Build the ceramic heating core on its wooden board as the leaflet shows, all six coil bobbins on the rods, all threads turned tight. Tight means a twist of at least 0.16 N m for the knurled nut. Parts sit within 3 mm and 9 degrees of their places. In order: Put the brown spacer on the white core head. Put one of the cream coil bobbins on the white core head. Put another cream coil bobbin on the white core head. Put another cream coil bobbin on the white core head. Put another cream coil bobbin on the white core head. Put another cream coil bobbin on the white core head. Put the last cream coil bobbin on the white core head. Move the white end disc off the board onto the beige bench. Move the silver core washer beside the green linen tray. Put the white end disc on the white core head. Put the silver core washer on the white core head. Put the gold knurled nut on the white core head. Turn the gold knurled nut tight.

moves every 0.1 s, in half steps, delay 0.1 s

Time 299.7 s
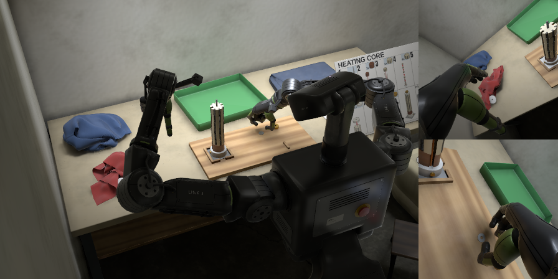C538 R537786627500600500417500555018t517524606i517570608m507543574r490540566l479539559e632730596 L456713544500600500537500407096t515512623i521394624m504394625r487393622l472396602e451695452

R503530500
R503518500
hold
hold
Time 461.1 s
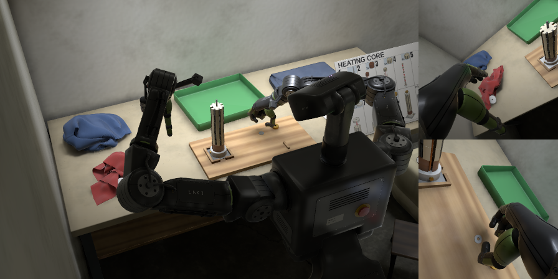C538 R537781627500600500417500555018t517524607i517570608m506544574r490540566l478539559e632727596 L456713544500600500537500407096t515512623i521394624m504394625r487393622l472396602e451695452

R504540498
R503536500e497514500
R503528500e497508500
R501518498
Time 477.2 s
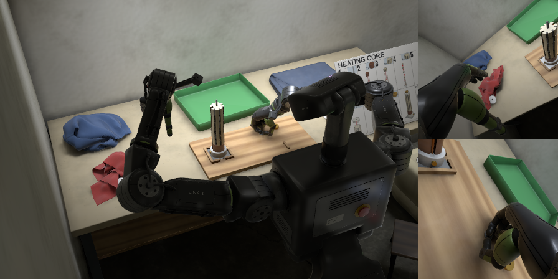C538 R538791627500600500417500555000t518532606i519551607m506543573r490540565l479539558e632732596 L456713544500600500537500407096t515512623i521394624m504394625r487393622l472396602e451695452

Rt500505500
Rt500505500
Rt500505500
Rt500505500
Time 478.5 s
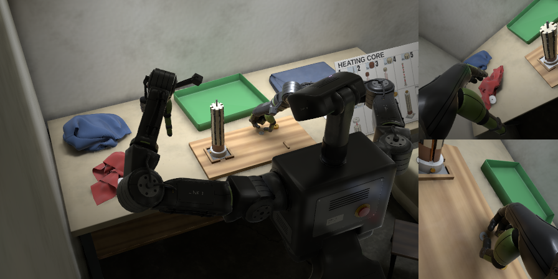C538 R538786627500600500417500555010t517529607i518564608m506544574r490540566l478539559e632729596 L456713544500600500537500407096t515512623i521394624m504394625r487393622l472396602e451695452

R503474500
hold
hold
hold
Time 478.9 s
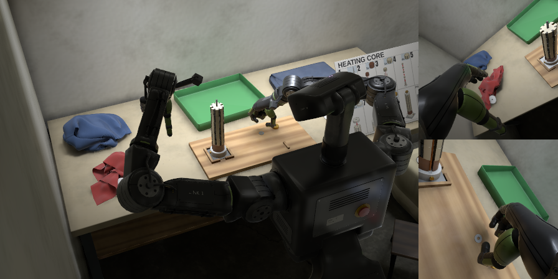C538 R538780627500600500417500555018t517523607i517570608m506544574r490540566l478539560e632727596 L456713544500600500537500407096t515512623i521394624m504394625r487393622l472396602e451695452

R501516498
R500532497
R500540500
R500536500e494512501
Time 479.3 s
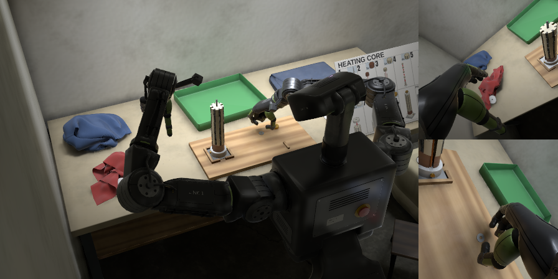C538 R538784627500600500417500555019t517523607i517570608m506544574r490540566l478539560e632729596 L456713543500600500537500407096t515512623i521394624m504394625r487393622l472396602e451695452

R503528500
R503518500
hold
hold
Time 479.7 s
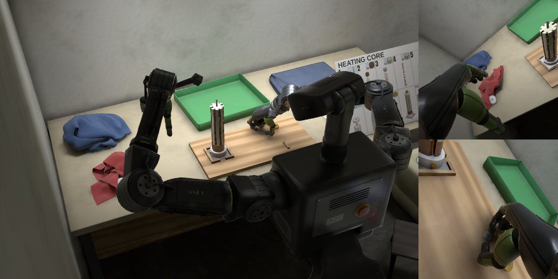C538 R537791627500600500417500555019t517523607i517570608m506544574r490540566l478539560e631732596 L456713544500600500537500407096t515512623i521394624m504394625r487393622l472396602e451695452

hold
R501498498t501505499i501495500
hold
Ri501495500
Rt500502500i500495500
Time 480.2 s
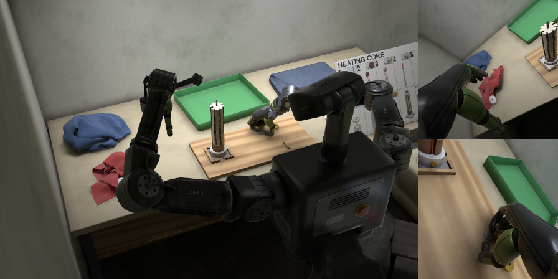C538 R537791627500600500417500555013t518527606i518566608m506544574r490540566l478539560e631732596 L456713544500600500537500407096t515512623i521394624m504394625r487393622l472396602e451695452

Rt500501500i500495500
Rt499497500i500495500
Ri501495500
Ri501495500
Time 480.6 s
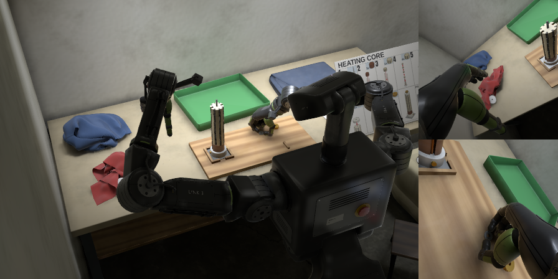C538 R537791627500600500417500555010t517527606i518560608m506544574r490540566l478539560e631732596 L456713544500600500537500407096t515512623i521394624m504394625r487393622l472396602e451695452

Ri501495500
Ri500495500
Ri500495500
Rt500501500i500499499
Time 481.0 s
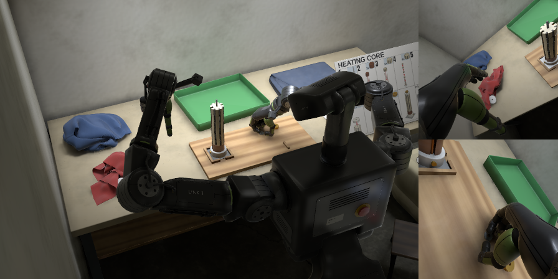C538 R537791627500600500417500555009t517525606i519555608m506544574r490540566l478539560e631732596 L456713544500600500537500407096t515512623i521394624m504394625r487393622l472396602e451695452

Rt501504499i501498498m500500498r500500498l501500498
Rt501505499i501497498m500500497r500500497l501500497
Rm500500497
Rt500504501i500499501m500500502r500500502l500500501
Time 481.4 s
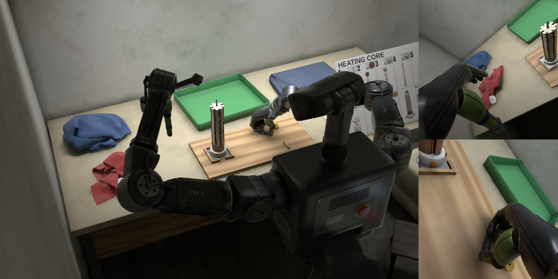C538 R537791627500600500417500555003t518530605i520551606m507544572r490540564l479539558e631732596 L456713544500600500537500407096t515512623i521394624m504394625r487393622l472396602e451695452

Rt500504501
Rt500504501
Rt500505500
Rt500505500
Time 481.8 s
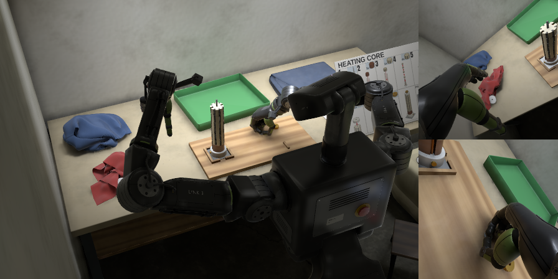C538 R537791627500600500417500555000t518534606i520551607m507544574r490540566l479539559e631732596 L456713544500600500537500407096t515512623i521394624m504394625r487393622l472396602e451695452

Rt500505500
Rt500505500
Rt500505500
Rt500500499
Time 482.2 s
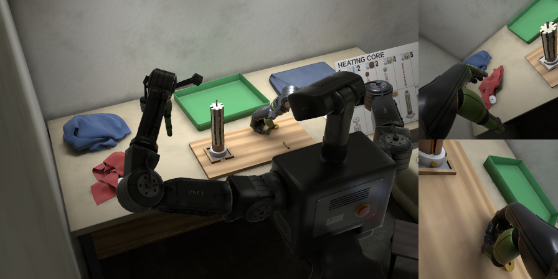C538 R537791627500600500417500555000t518539607i520552608m507544574r490540566l479539559e631732596 L456713544500600500537500407096t515512623i521394624m504394625r487393622l472396602e451695452

Rt500502498i500497498m500500498r500500498l500500499
R503490500t500500499i500499499
R503478500t500495501i499507500m500500499r500500499
R503468500t500488501i498516500m500500501r500500501l500500501
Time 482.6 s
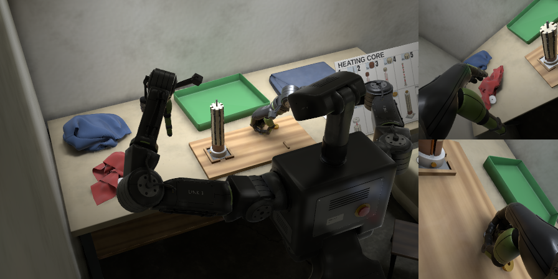C538 R537790627500600500417500555000t517539606i519552607m507544573r490540565l479539558e631732596 L456713544500600500537500407096t515512623i521394624m504394625r487393622l472396602e451695452

R502462497t500487500i498517500
R501462498t499490500i498512500
R503466500t500493501
R503474500t500497500
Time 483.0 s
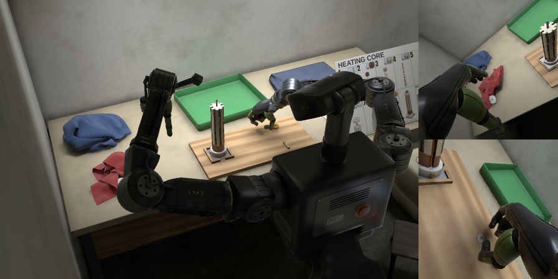C538 R537783627500600500417500555015t517526607i517569607m507544574r490540566l478539559e632729596 L456713543500600500537500407096t515512623i521394624m504394625r487393622l472396602e451695452

R503486500
hold
hold
R501516498
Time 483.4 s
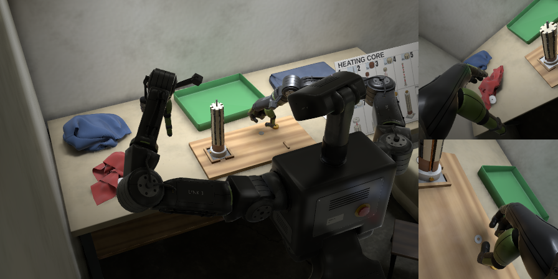C538 R537780627500600500417500555018t517524607i517570607m507544574r490540566l478539560e632727596 L456713544500600500537500407096t515512623i521394624m504394625r487393622l472396602e451695452

R502532497
R504540498
R503536500e500512500
R503528500
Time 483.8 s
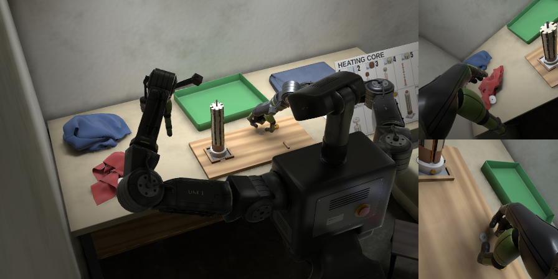C538 R537789627500600500417500555018t517524607i517570607m507544574r490540566l478539560e632731596 L456713544500600500537500407096t515512623i521394624m504394625r487393622l472396602e451695452

R501516498
R503508500
hold
R503498500
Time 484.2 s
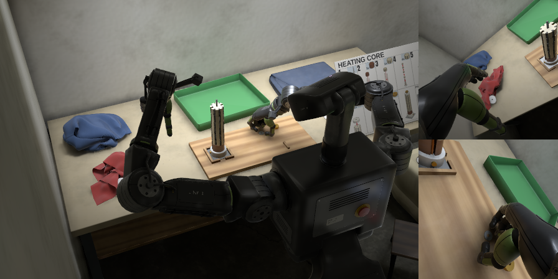C538 R537791627500600500417500555018t517524607i517570607m507544574r490540566l478539560e631732596 L456713544500600500537500407096t515512623i521394624m504394625r487393622l472396602e451695452

hold
Rt500505500i500495500
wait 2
Ri500495500
Rt500501500i500495500
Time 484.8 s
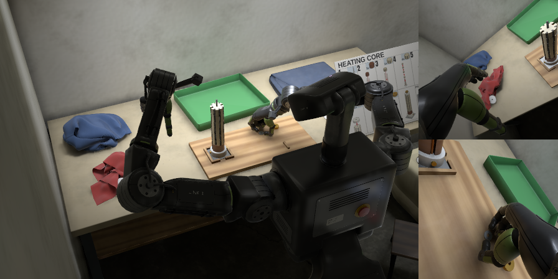C538 R537791627500600500417500555011t517529607i517565608m507544574r490540566l478539560e631732596 L456713544500600500537500407096t515512623i521394624m504394625r487393622l472396602e451695452

Rt500501500
Rt500503500i500495500
Rt500504500i500495500
Rt500504500i500495500
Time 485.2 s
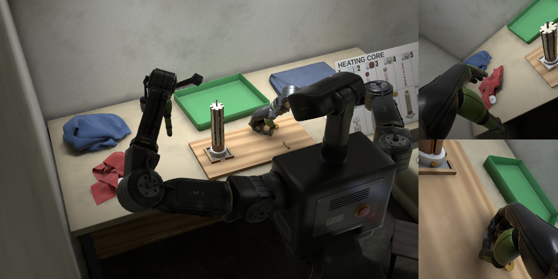C538 R537791627500600500417500555006t517531607i518560608m507544574r490540566l478539560e631732596 L456713544500600500537500407096t515512623i521394624m504394625r487393622l472396602e451695452

Rt500504500i500495500
Ri501495500
Rt500503500i501495500
Rt500503500
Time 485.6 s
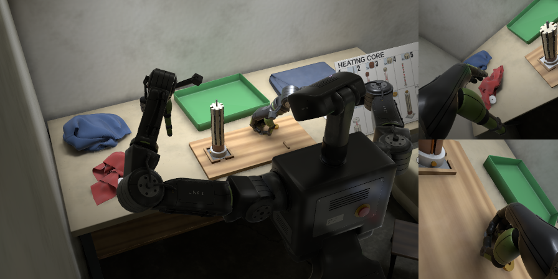C538 R537791627500600500417500555000t517535607i519554608m507544574r490540566l478539560e631732596 L456713544500600500537500407096t515512623i521394624m504394625r487393622l472396602e451695452

Rt500503500
Rt500503500
Rt500505499
Rt500505499
Rt500502498i500497498
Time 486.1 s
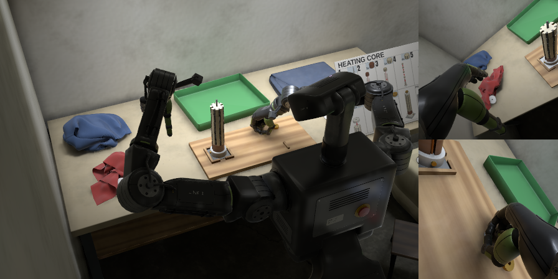C538 R537791627500600500417500555000t517539607i519552608m507544574r490540566l478539560e631732596 L456713544500600500537500407096t515512623i521394624m504394625r487393622l472396602e451695452

Rt500502498m500500498r500500498l501500498
R501496498t501501498
R501484498t501498500i500503500
R503472500t500490500i498512500m500500501r500500501l500500501
R503464500t499486500i498518500
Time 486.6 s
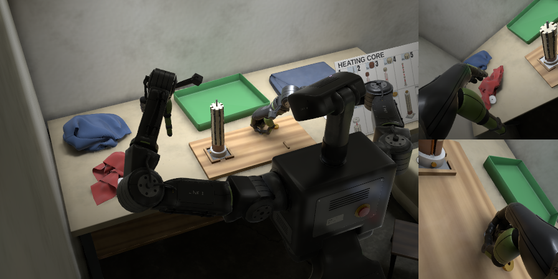C538 R537789627500600500417500555000t518538606i519552608m507544572r490540564l479539558e632731596 L456713544500600500537500407096t515512623i521394624m504394625r487393622l472396602e451695452

R504462498i498516500m499500502r500500502l500500502
R504464498t500492501
R503468500t500496500
R501478498t500498500
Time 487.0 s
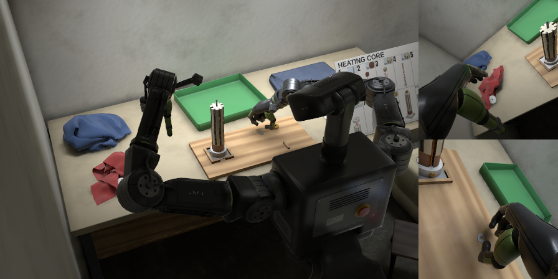C538 R538783627500600500417500555016t517526606i517569608m506544574r490540566l479539560e632728596 L456713543500600500537500407096t515512623i521394624m504394625r487393622l472396602e451695452

R501492498
hold
hold
R503516500
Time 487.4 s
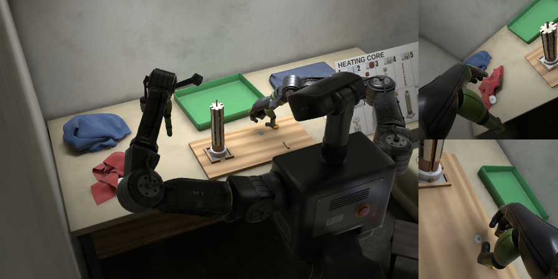C538 R537780627500600500417500555018t517524606i517570608m506544574r490540566l479539560e632727596 L456713544500600500537500407096t515512623i521394624m504394625r487393622l472396602e451695452

R503532500
R502540501
R502536501e497512500
R503530500
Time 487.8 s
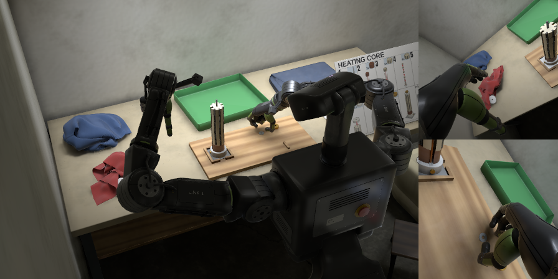C538 R537787627500600500417500555019t517524606i517570608m506544574r490540566l479539560e632730596 L456713544500600500537500407096t515512623i521394624m504394625r487393622l472396602e451695452

R503518500
hold
R501500498
hold
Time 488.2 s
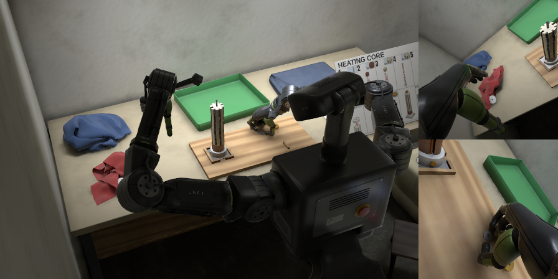C538 R537791627500600500417500555019t517524606i517570608m506544574r490540566l479539560e631732596 L456713544500600500537500407096t515512623i521394624m504394625r487393622l472396602e451695452

hold
Rt501505500i501495500
hold
Ri500495500
Ri500495500
Rt500501500i500495500
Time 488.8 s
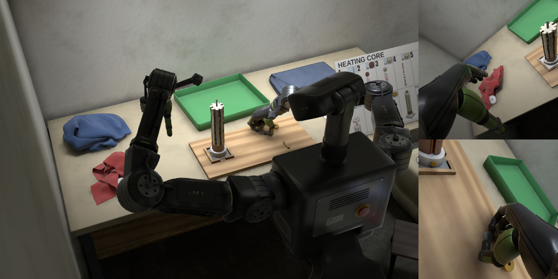C538 R537791627500600500417500555012t518528606i518566608m506544574r490540566l479539560e631732596 L456713544500600500537500407096t515512623i521394624m504394625r487393622l472396602e451695452

Rt500501500i501495500
Rt500503500i501495500
Rt500504500i501495500
Rt500504500i500495500
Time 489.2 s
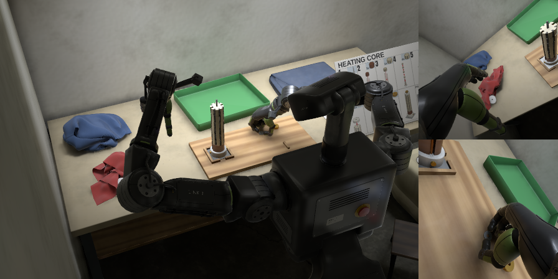C538 R537791627500600500417500555006t518530606i518560608m506544574r490540566l479539560e631732596 L456713544500600500537500407096t515512623i521394624m504394625r487393622l472396602e451695452

Rt500504500i500495500
Rt500503500i500495500
Rt500503500i501495500
Rt500503500i501496499
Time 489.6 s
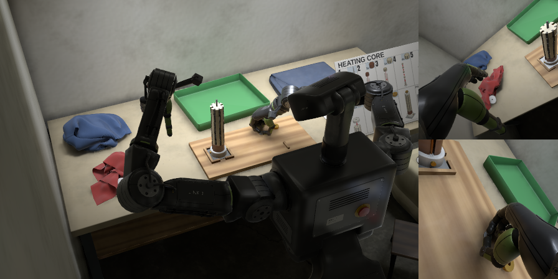C538 R537791627500600500417500555000t518535607i519555608m506544574r490540566l479539560e631732596 L456713544500600500537500407096t515512623i521394624m504394625r487393622l472396602e451695452

Rt500501499r500500499l500500499
Rt500503498i500496498m500500497r500500497l500500497
Rt500503498i500496498
Rm501500497r500500497
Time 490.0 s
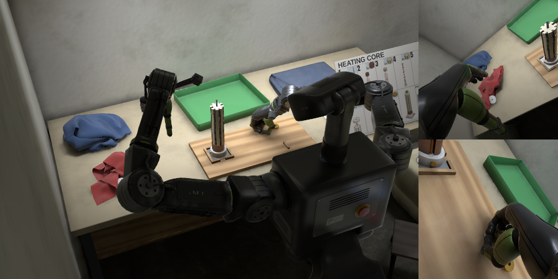C538 R537791627500600500417500555000t518537606i519551607m506544573r490540565l479539559e631732596 L456713544500600500537500407096t515512623i521394624m504394625r487393622l472396602e451695452

Rt500503499m500500497r500500497l501501498
Rt500501500i500499500m500500497l501501498
R503496500
R503484500t500498501i499504501m500499500r499500500
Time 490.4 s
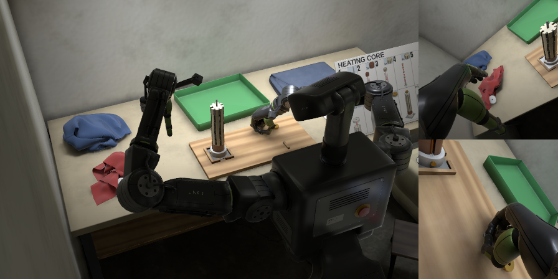C538 R537791627500600500417500555000t518538605i519550607m506544569r491540561l479540555e631732596 L456713544500600500537500407096t515512623i521394624m504394625r487393622l472396602e451695452

R503472500t500493500i498513501m500499503r500500502l500499502
R502464497t500489500i498519500m500500505r500500504l500498503
R504462498t499488501i498516500m500501505r500501503
R503464500t500491502m500500502r500501503l500500502
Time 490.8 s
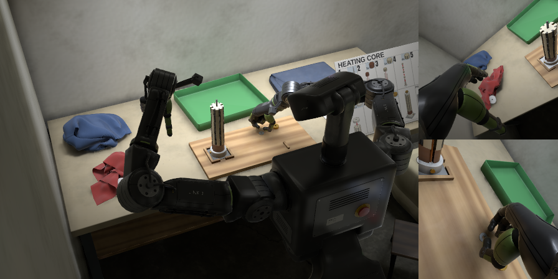C538 R537785627500600500417500555012t517528606i517567608m506543573r490540564l479539558e632729596 L456713543500600500537500407096t515512623i521394624m504394625r487393622l472396602e451695452

R503468500t500495501m500500502r500500502
R501478498t500498500m500500501l500500501
Rl500500501
hold
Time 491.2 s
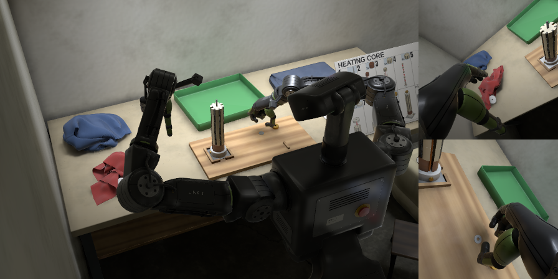C538 R537780627500600500417500555018t517524607i517570608m506543574r491540566l479539559e632727596 L456713544500600500537500407096t515512623i521394624m504394625r487393622l472396602e451695452

hold
R503516500
R503534500
R503540500e496514502
R503536500
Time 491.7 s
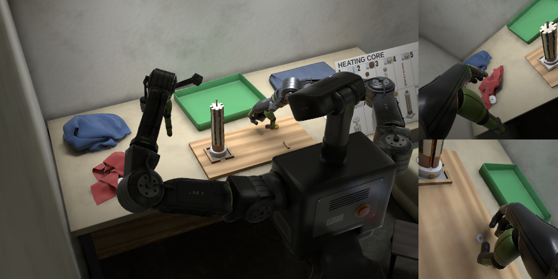C538 R537785627500600500417500555018t517524607i517570608m506543574r491540566l479539560e632730596 L456713544500600500537500407096t515512623i521394624m504394625r487393622l472396602e451695452

R503528500
R501520498
hold
hold
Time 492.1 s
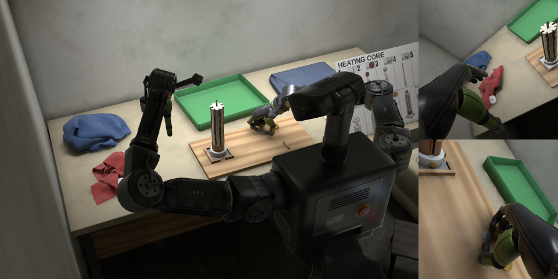C538 R537791627500600500417500555018t517524607i517570608m506543574r491540566l479539560e631732596 L456713544500600500537500407096t515512623i521394624m504394625r487393622l472396602e451695452

R503498500
hold
Rt501505500i501495500
hold
Rt500505500i500495500
Ri501495500
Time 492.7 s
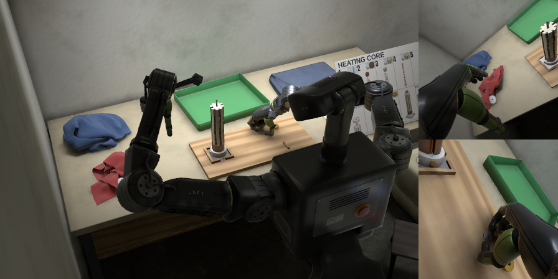C538 R537791627500600500417500555012t518527607i518566608m506543574r491540566l479539560e631732596 L456713544500600500537500407096t515512623i521394624m504394625r487393622l472396602e451695452

Ri501495500
Rt500501500i501495500
Rt500503500i500495500
Rt500504500i500495500
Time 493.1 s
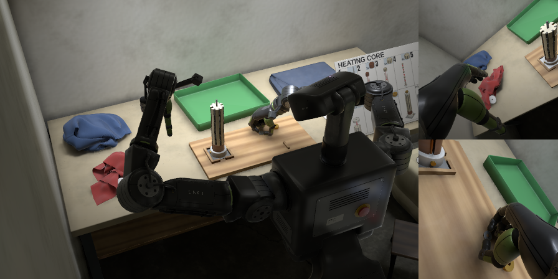C538 R537791627500600500417500555007t517530607i519560608m506543574r491540566l479539560e631732596 L456713544500600500537500407096t515512623i521394624m504394625r487393622l472396602e451695452

Rt500504500i500495500
Rt500504500i500495500
Rt500503500i501495500
Rt500503499i501496499
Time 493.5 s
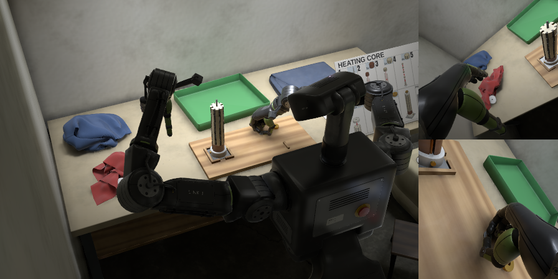C538 R537791627500600500417500555000t517534607i519555608m506543574r491540566l479539560e631732596 L456713544500600500537500407096t515512623i521394624m504394625r487393622l472396602e451695452

Rt500503499
Rt500503500
Rt500503500i500499500
Rt500504500
Rt500505500
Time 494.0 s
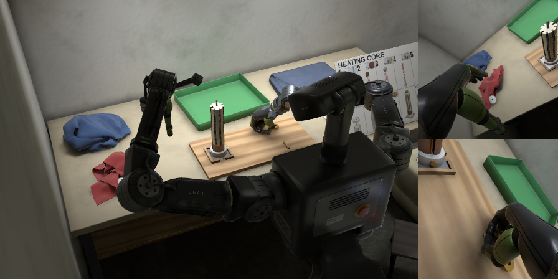C538 R537791627500600500417500555000t517538607i519552608m506543574r491540566l479539560e631732596 L456713544500600500537500407096t515512623i521394624m504394625r487393622l472396602e451695452

Rt500501499i500498499
Rt500502498i500497498m500500498r500501498l500500498
R503496500r500500498
R503484500t501498500i500502500
R504472498t500490501i498512501m500500501r500500501l500500501
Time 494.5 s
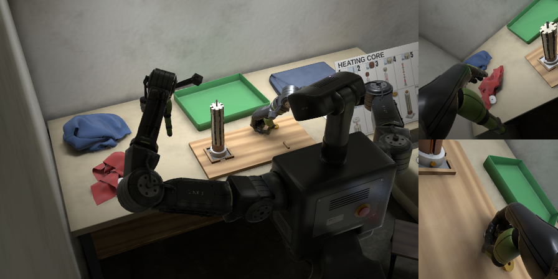C538 R537790627500600500417500555000t517539606i519551607m506543573r491540564l478539558e631731596 L456713544500600500537500407096t515512623i521394624m504394625r487393622l472396602e451695452

R502464497t500486501i498516500
R501462498t499488499i498516500
R503462500t500492500
R503468500t500496500
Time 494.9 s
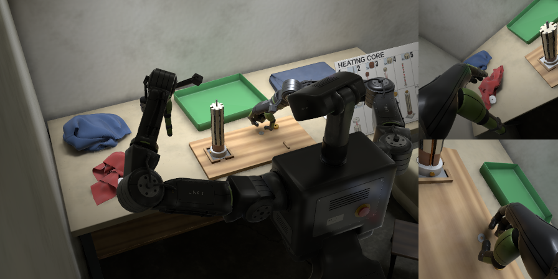C538 R537784627500600500417500555014t517526606i517568608m506543574r491540566l478539559e632729596 L456713543500600500537500407096t515512623i521394624m504394625r487393622l472396602e451695452

R503480500
Rt500499500
hold
hold
R501516498
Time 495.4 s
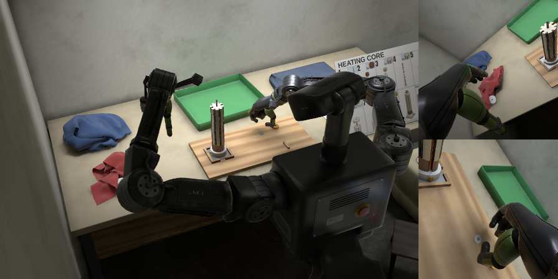C538 R537780627500600500417500555018t517524607i517570608m506543574r491540566l478539559e632727596 L456713544500600500537500407096t515512623i521394624m504394625r487393622l472396602e451695452

R502532497
R502540497e499512502
R501536498
R501528498
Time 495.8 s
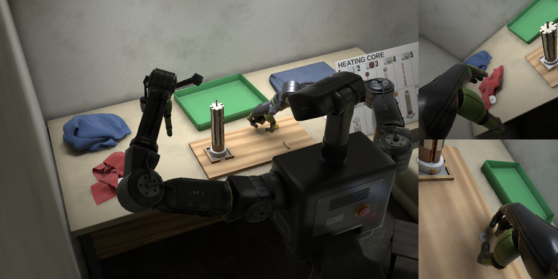C538 R537788627500600500417500555018t517524607i517570608m506543574r491540566l478539559e631730596 L456713544500600500537500407096t515512623i521394624m504394625r487393622l472396602e451695452

R504518498
R503508500
hold
hold
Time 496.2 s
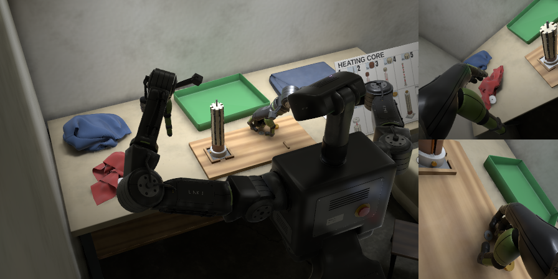C538 R537791627500600500417500555018t517524607i517570608m506543574r491540566l478539559e631732596 L456713544500600500537500407096t515512623i521394624m504394625r487393622l472396602e451695452

hold
Rt500505500i500495500
hold
Ri500495500
Ri501495500
Rt500501500i500495500
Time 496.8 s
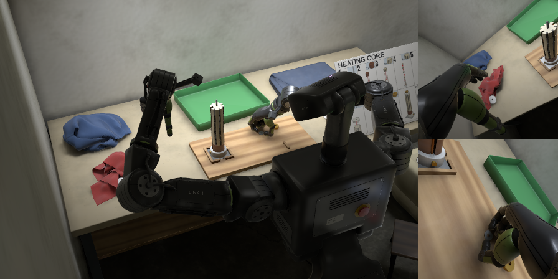C538 R537791627500600500417500555011t517528607i517565608m506543574r491540566l478539559e631732596 L456713544500600500537500407096t515512623i521394624m504394625r487393622l472396602e451695452

Rt500502500i500495500
Rt500503500i500495500
Rt501504500i501495500
Ri501495500
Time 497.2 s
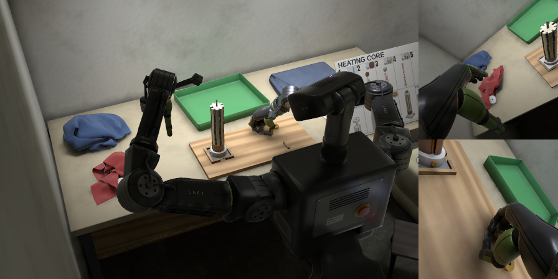C538 R537791627500600500417500555006t517531607i518559608m506543574r491540566l478539559e631732596 L456713544500600500537500407096t515512623i521394624m504394625r487393622l472396602e451695452

Rt500504500i500495500
Ri501495500
Rt500503500i501495500
Rt500503500
